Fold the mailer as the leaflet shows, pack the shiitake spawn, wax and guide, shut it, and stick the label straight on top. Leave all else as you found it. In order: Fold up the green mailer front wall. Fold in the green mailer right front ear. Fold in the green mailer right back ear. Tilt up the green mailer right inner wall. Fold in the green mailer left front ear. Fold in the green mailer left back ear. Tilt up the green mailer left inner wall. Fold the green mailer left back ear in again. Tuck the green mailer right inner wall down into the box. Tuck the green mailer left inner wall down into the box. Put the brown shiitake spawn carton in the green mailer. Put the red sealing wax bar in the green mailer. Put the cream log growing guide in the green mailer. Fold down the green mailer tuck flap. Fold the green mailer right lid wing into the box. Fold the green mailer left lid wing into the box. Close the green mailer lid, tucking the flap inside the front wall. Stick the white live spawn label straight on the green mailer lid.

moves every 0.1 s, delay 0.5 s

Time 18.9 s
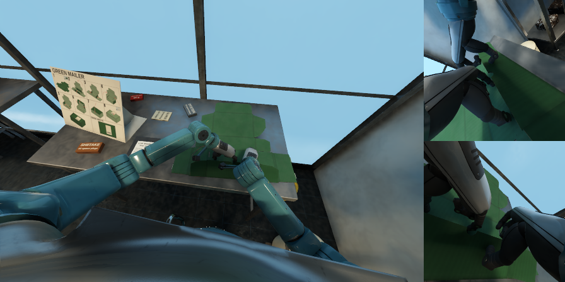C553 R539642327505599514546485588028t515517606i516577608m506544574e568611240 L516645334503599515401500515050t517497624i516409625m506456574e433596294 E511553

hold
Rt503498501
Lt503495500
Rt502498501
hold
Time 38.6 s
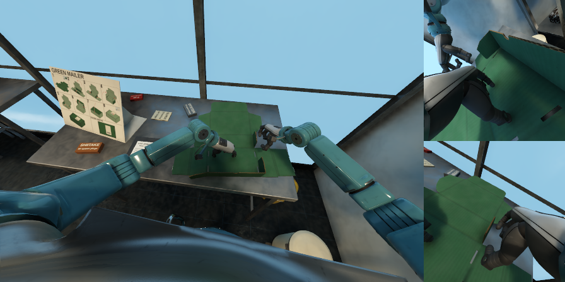C553 R558634351469595500501500600029t516516607i516577608m506543574e603588260 L516645338500599515400500501051t516498624i515409625m506456574e434596293 E511553

Lt502489500
hold
hold
hold
R520491492505501498500e519495483 L500503506501500500500
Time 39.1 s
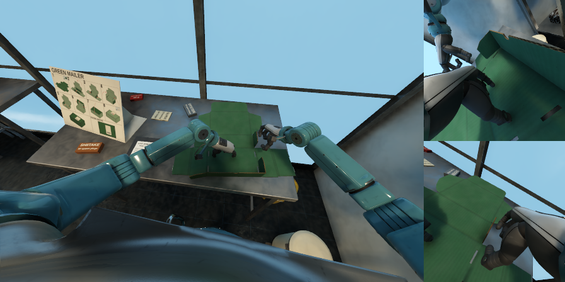C553 R558634351469595500501500600029t516516607i516577608m506543574e603588260 L516645338500599515400500501050t516498625i515409626m506456574e434596293 E511553

R538482481511503496500e534491465 L502493514502500499500i500504501
R543483471513503494500 L504488523
R538489464513501492500 L503487527502500499500t498503501i499499500
R533497457514499490500 L500494530t497508500
R529505454514499488500 L500501530
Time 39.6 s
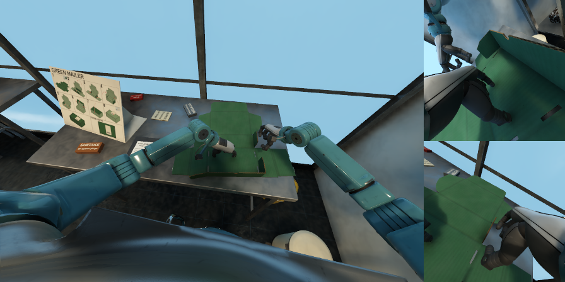C553 R558634351469595500501500600029t516516607i516577608m506543574e603588260 L516645338500599515400500501051t516498624i515408625m506456574e434596293 E511553

R525517456514498488500 L501509523t498505499
R521526461513497489500 L500515514i500499500
R514535473509498493500 L500513507
R508538487505499496500 L500508502
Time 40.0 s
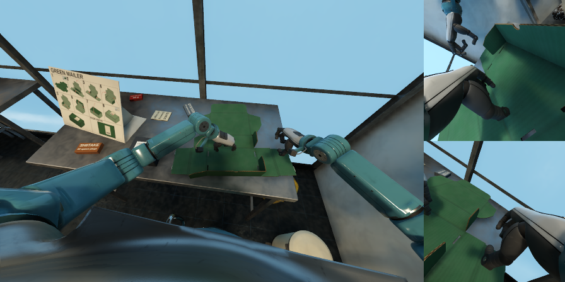C553 R575628340478596518503482598029t516516607i516577608m506543574e617584242 L516641347501599517400501501040t518489625i515412626m506456574e437592297 E511553

R503531504
R501519516500500499500
R500506519 L498501499
R500498515 L498496496t499498501
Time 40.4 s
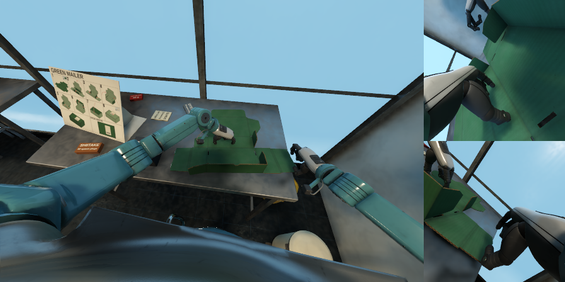C553 R587633322493592538495462592029t516516607i516577608m506543574e622582217 L516645356501599517400501501048t515496624i515410626m506456574e443589300 E511553

R500495508 L499490488
R500494502 L499486479
R500495500 L498488473
R501497500 L498492469
